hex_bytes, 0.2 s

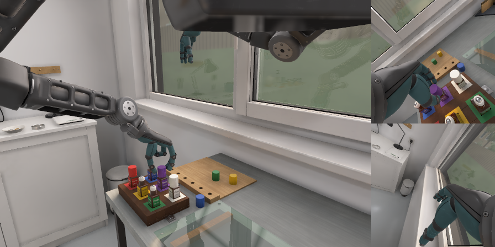R 5 11 1035, 0 100 0, -27 0 96, 96, tips 15 -12 123, 21 106 124, 4 106 125, -13 107 122. L -87 332 690, 0 100 0, -85 0 -52, 33, tips 15 -23 124, 24 -71 126, 6 -71 126, -10 -40 66. Camera 432, -1 27 96, 100 3 0

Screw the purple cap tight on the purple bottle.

8007FF80080080080000080080080080080080080080080080080080080B7FF80A7F4805466A75800800800800800800800800800800800800
